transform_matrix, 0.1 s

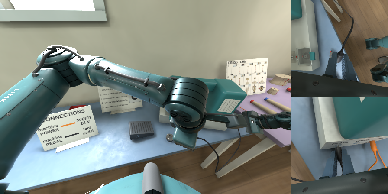R 505 -489 43, 48 46 -75, 87 -10 49, 12. L 297 -135 233, 22 -36 -90, -84 39 -37, 13. Base. Head 3 38. Camera 115 4 529, 79 4 -61, 5 -100 0
right matrix: -0.149 0.866 0.477 0.505 0.885 -0.098 0.455 -0.489 0.441 0.490 -0.752 0.043; gripper: 0.012
left matrix: -0.490 -0.842 0.224 0.297 -0.844 0.394 -0.363 -0.135 0.218 -0.367 -0.904 0.233; gripper: 0.013
base: 0.000 0.000 0.000
head: 0.050 0.662

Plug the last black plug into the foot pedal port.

right matrix: -0.157 0.867 0.473 0.507 0.878 -0.098 0.469 -0.479 0.453 0.489 -0.746 0.043; gripper: 0.000
left matrix: -0.490 -0.843 0.224 0.297 -0.844 0.394 -0.364 -0.135 0.218 -0.367 -0.904 0.233; gripper: 0.000
